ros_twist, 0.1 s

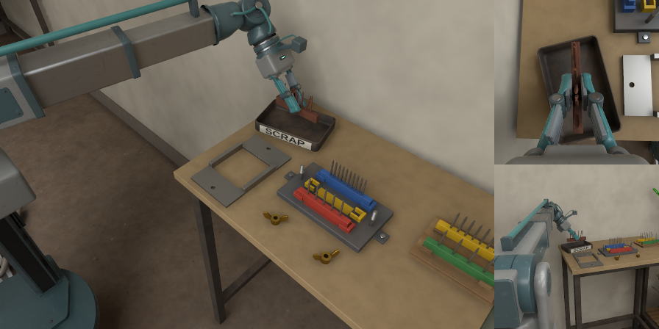R 380 767 75, 63 3 -78, 4 -100 0, 11. Base. Camera 830 180 609, -52 48 -71, 70 71 -2

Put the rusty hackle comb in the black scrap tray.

twist: {linear: {x: -0.001, y: 0.001, z: -0.052}, angular: {x: 0.00, y: 0.00, z: 0.00}}
gripper: {position: 0.000}
cmd_vel: {linear: {x: 0.000, y: 0.000}, angular: {z: 0.00}}
